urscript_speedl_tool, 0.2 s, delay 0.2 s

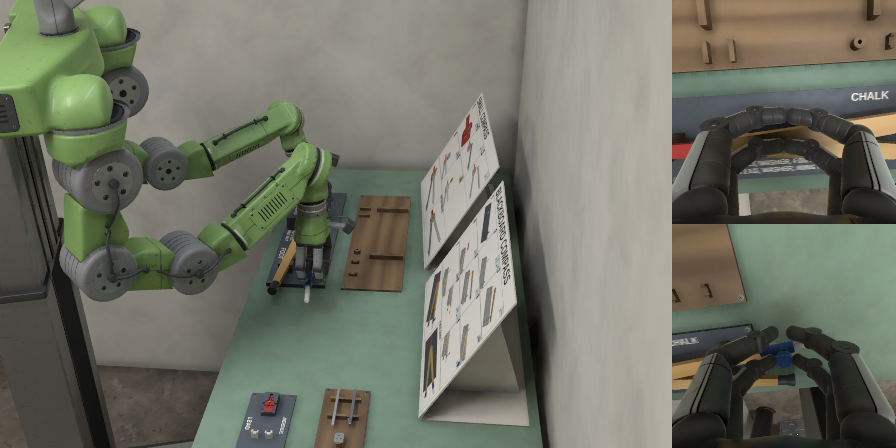R -80 967 1449, -1 100 0, -23 0 -97, 7, tips 18 -13 145, 18 10 145, -18 16 146, -18 -16 146. L -71 991 1752, 30 95 -7, -21 -1 -98, 0, tips 18 9 130, 18 -4 130, -18 -6 129, -18 7 129. Base. Camera 1035, -2 51 86, 100 4 0

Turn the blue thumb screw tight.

speedl(in_tool([-0.004, 0.038, -0.003, 0.00, 0.01, 2.09]), a=5) # right
rq_move(255) # right
set_thumb([0.000, -0.012, 0.007]) # right
set_index([0.000, 0.022, 0.014]) # right
set_middle([0.000, 0.018, 0.013]) # right
set_ring([0.000, -0.016, 0.009]) # right
speedl(in_tool([0.000, 0.000, 0.000, 0.00, 0.00, 0.00]), a=5) # left
rq_move(255) # left
set_thumb([0.000, 0.000, 0.000]) # left
set_index([0.000, 0.000, 0.000]) # left
set_middle([0.000, 0.000, 0.000]) # left
set_ring([0.000, 0.000, 0.000]) # left
set_base([0.000, 0.000, 0.00])
